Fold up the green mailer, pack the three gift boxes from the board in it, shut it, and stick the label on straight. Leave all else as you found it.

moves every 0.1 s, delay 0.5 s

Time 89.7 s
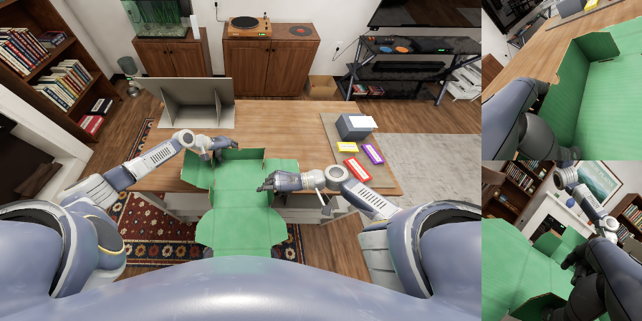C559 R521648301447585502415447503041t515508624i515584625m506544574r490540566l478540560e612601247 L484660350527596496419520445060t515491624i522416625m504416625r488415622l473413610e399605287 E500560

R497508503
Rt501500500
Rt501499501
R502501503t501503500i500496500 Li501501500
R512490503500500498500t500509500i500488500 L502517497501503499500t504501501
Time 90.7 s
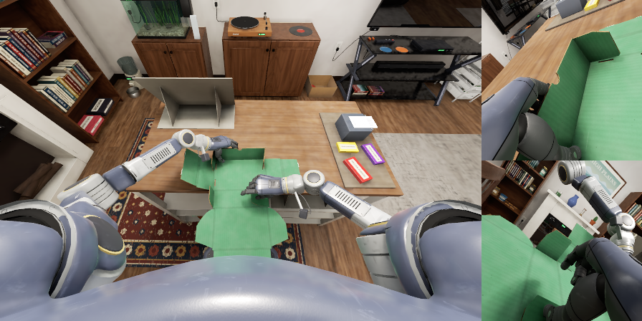C559 R508656300447585502415447503036t515513625i515583625m506544574r490540566l478540560e606608252 L484660350527596495419520445060t515490624i521416626m504416625r488415622l473413610e399605287 E500560

R514490501501498485500r500500502 L502517497503506499500
R510493502501499489500 L502517497503505500500
R505497502500499494500m500500501r500500501 L502517498502504499500t502501501i500499500
Rt500498500i500501500 Lt501501501
hold
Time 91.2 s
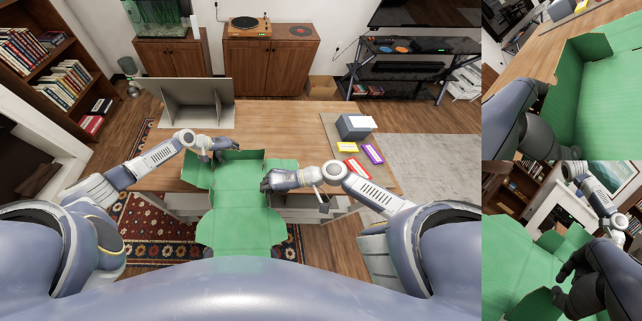C559 R522645301461592503408461502000t517541619i518553620m506544571r490540564l479540557e617592253 L484660349524597498414520453060t516491625i521416626m504416625r488415622l473413610e400605287 E500560

L501517499
R501503503t500505500i500496500
R501509503501500499500t500506500i500495500e503494488 Li501500501
R501515503t500506500i500495500e503497487 Lt500501501
R501517503501500500500t500503499e502500485
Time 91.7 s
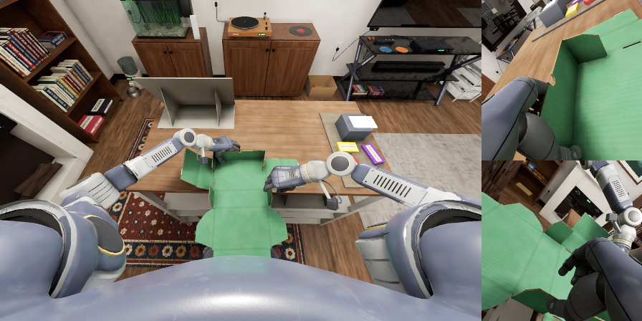C559 R527641300477597503403477499021t515522625i515572626m506543574r490540566l479540559e621580260 L485661348523597500411521459060t516491624i521416625m504416625r488415622l473413610e400605287 E500560

R502518502501500500500t501508498i501491498m500500498r500501498l500500499 Lt500500501
R501518502502500500500t500501500i500498500m500500501r500501500l500499501
R501518503t500504499i500495499m500500499r500500499l500500499
R500512503t499497501i499503501m500500501r500500501l500500501
hold
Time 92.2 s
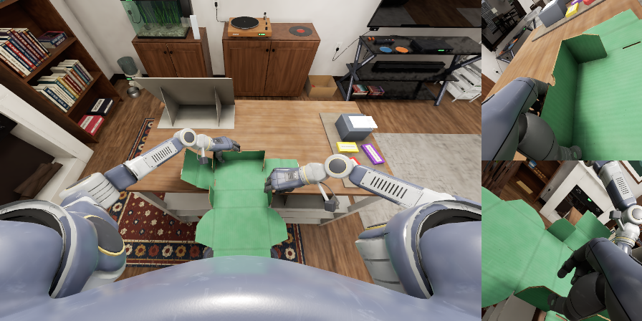C559 R527644300478597504403478499013t515528625i515568626m506543574r490540566l479540559e621580260 L485661348522597500411521459060t516491624i521415626m504416625r488415622l473413610e400605288 E500560

Rm500500501r500500501
Lt499500500
Rt500503500i500496500 Li500501499
Rt500505500i500494500
Rt500505500i501494500
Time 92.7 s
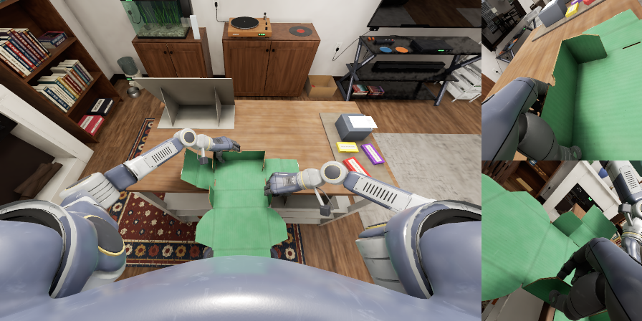C559 R527651300477597507403477499008t515531624i515564625m506543573r490540566l478539559e620585258 L485661348522597500411520459060t515491625i521415626m504416625r488415622l473413610e400605288 E500560

Rt500505500i501494500
Rt500504500i501494500 Li500499500
Rt500504500i501494500
Rt500504500i501494499
Rt500504500 Lt499499501
Rt500501499 Li500499501
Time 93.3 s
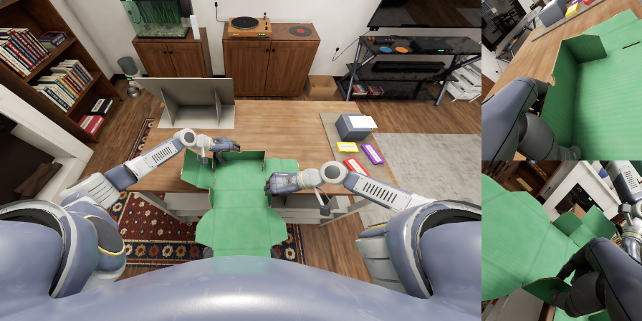C559 R527651300477597507403478499003t515534624i516560626m506543574r490540566l478539560e620585258 L485661348522597500411520459060t515491624i521417625m504416625r488415622l473413610e400605288 E500560

Rt501506498i501493498m500500499r500500499l501500499
R501503503t501511496i502488496m500500497r500500497l501500497
Rt501513495i502487495
Rm500500497r500500497l501500497 Li501501500
Rt501513496i501487495m500500497r500500497l501500498
Rm500500497r500500497l500500498
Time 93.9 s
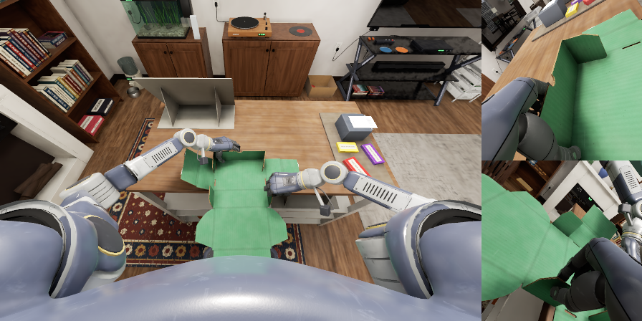C559 R527651300478597507403478499000t515538625i517553626m506543574r490540566l478539560e620585259 L485661348522597500411520459060t515491624i521415625m504416625r488415622l473413610e400605288 E500560

Rm500500497r500500497l500500498 Lt499499500i500501500
hold
Rm500500497r500501497l500501498
hold
Rm500500497l500501498
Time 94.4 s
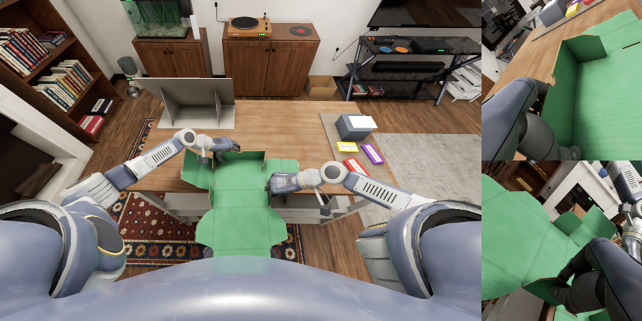C559 R527652300477597507403478499000t515539624i517552625m506543569r490540562l479539556e620585258 L485661348522597500411520459060t515491624i521415626m504416625r488415622l473413610e400605288 E500560

R499499509497500500500m500501498r499501498 Li500501499
R498496516493500500500
R498495520491500500500 Lt500498501
R498496521490500500500m500501499r500502499l500501499 Li501500500
R499497522491500500500e500492514
R499498522491501500500
R499500523491501500500
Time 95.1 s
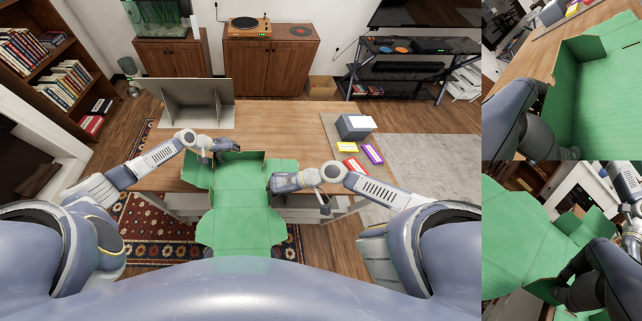C559 R527651301477597505403477499000t515539624i516552626m506544564r490541557l479541552e619585260 L485661348522597500411520459060t515491624i521416625m504416625r488415622l473413610e400605288 E500560

R499501523492500501500
R499502517495500501500 Li502501501
Rt497514494i502488495 Lt499500501
R500503506
hold
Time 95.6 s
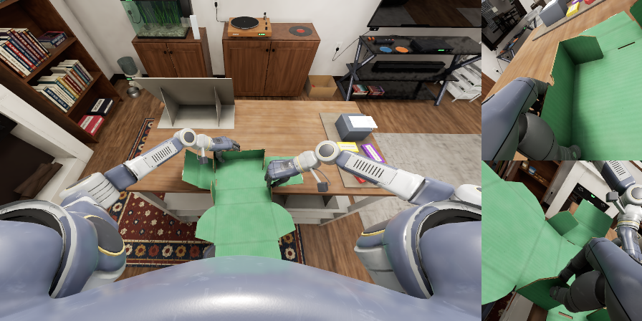C559 R526648309478597488402478503000t517538625i517551625m506545563r490543556l478542551e616585273 L485661349522597500411520459059t515490624i520416625m504416625r488415622l473413610e400605288 E500560

hold
R502504511500499502500
R504506518500497505500 Lt499500500
R503508521498497504500
R500509521496499501500t496513496e497500506 Lt499501500
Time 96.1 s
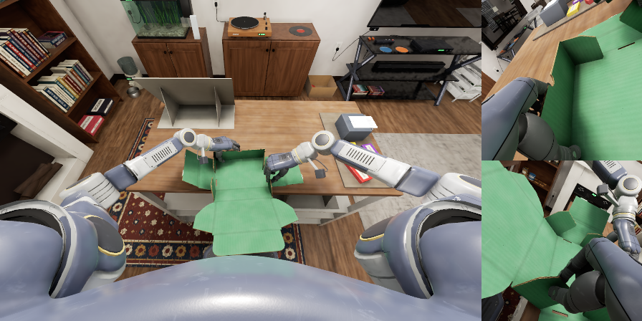C559 R526648314478595479403478505000t518537624i517551625m506545563r490543556l478542551e614586279 L485661349523597500411520458059t515490625i521415625m504416625r488415622l473413610e400605288 E500560

R497511520495500500500e497498508
R496512519494500500500
R496514518494500500500
R497514517495500500500t495513495
R498511512 Li502502500
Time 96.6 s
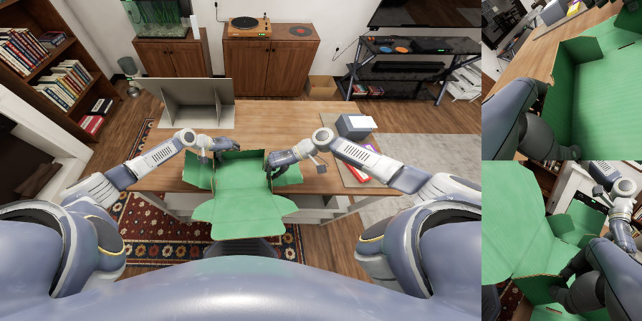C559 R527648318474594477404473502000t518538624i517551625m506545563r490543556l478542551e611589281 L485661349522597500411520458059t515490624i521415625m504416625r488415622l473413610e400605288 E500560

hold
R500505504500501500500
hold
Lt498501501
R500505505502500500500t496517494i503484494
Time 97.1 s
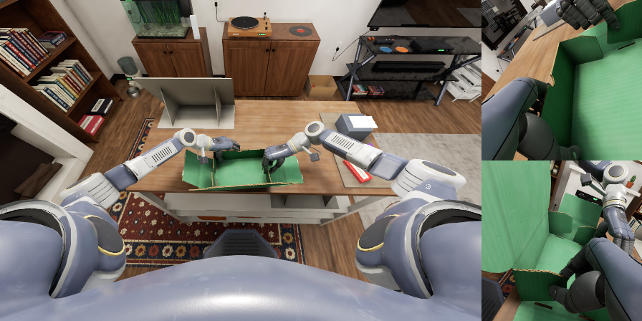C559 R525652325474590466404474504000t518538624i517552625m506545563r490543556l478542551e604591291 L485661349523597500411521458060t515490624i521415625m504416625r488415622l473413610e400605287 E500560

R499509507505500500500t498526489i505475488m500500501r500499501l500500501
R499513509508500500500t498530485i506471484
R499514507507500501500t498531485 Lt498501500
R499514506505500501500t498530485i506471484m500500499r500501499l501500500
R500513505
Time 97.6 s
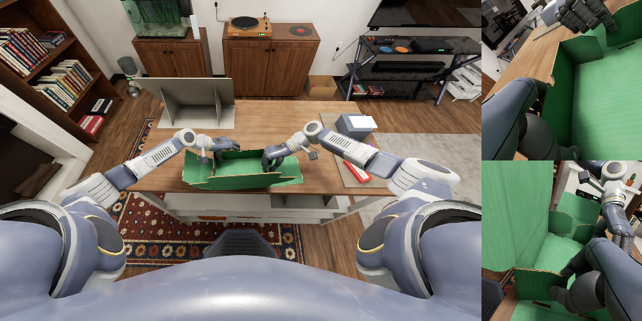C559 R525653326474590465404474505000t517538624i517552625m506545563r490543556l478542551e603591292 L485661349523597500411521458059t515490624i521416625m504416625r488415622l473413610e400605287 E500560

R501514504
R501514503 Lt498502500
Rt502529486e508499490
hold
hold
